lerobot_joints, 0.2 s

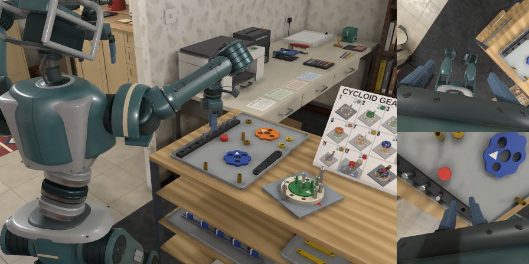R joints -43 128 23 101 -65 61 92, 443 -368 97, -1 0 -100, -91 -40 1, 26. L joints 137 19 -96 93 -45 97 -106, 351 28 372, 0 0 -100, 0 -100 0, 110. Torso joints 358. Base. Camera -868 -571 780, 86 17 -47, 19 -98 -1
{"right_j1.pos": -43.3, "right_j2.pos": 128.1, "right_j3.pos": 22.8, "right_j4.pos": 100.9, "right_j5.pos": -65.3, "right_j6.pos": 61.5, "right_j7.pos": 92.2, "right_grip.pos": 23, "left_j1.pos": 136.7, "left_j2.pos": 18.5, "left_j3.pos": -96.5, "left_j4.pos": 92.7, "left_j5.pos": -45.5, "left_j6.pos": 96.9, "left_j7.pos": -105.6, "left_grip.pos": 100, "t1.pos": 357.8, "forward.pos": 0.0, "left.pos": 0.0, "turn_left.pos": 0.0}

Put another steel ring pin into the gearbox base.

{"right_j1.pos": -48.7, "right_j2.pos": 132.5, "right_j3.pos": 27.7, "right_j4.pos": 99.0, "right_j5.pos": -64.6, "right_j6.pos": 59.9, "right_j7.pos": 98.2, "right_grip.pos": 23, "left_j1.pos": 136.7, "left_j2.pos": 18.5, "left_j3.pos": -96.4, "left_j4.pos": 92.6, "left_j5.pos": -45.4, "left_j6.pos": 97.0, "left_j7.pos": -105.6, "left_grip.pos": 100, "t1.pos": 357.3, "forward.pos": 0.0, "left.pos": 0.1, "turn_left.pos": 0.0}
